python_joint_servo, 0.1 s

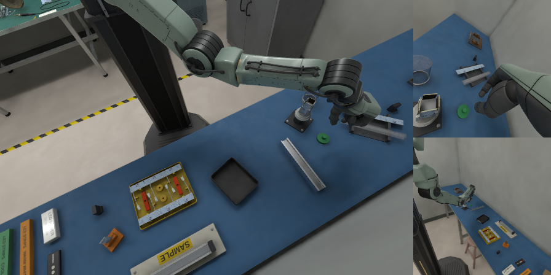R joints -51 45 56 21 -68 -34, 488 643 132, 1 2 -100, 12 99 3, 5, tips 19 40 149, 21 75 150, 8 52 90, -14 48 80. Torso joints 677. Camera 736 188 689, -48 2 -88, 22 97 -9
arm.servo_j([-0.896, 0.788, 0.970, 0.359, -1.186, -0.592])
arm.gripper.move(0.005)
arm.move_thumb(0.019, 0.040, 0.149)
arm.move_index(0.021, 0.075, 0.150)
arm.move_middle(0.008, 0.052, 0.090)
arm.move_ring(-0.014, 0.048, 0.080)
torso.move(0.677)

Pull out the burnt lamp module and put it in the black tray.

arm.servo_j([-0.923, 0.741, 1.155, 0.263, -1.276, -0.431])
arm.gripper.move(0.000)
arm.move_thumb(0.019, 0.043, 0.148)
arm.move_index(0.021, 0.071, 0.149)
arm.move_ring(-0.014, 0.048, 0.079)
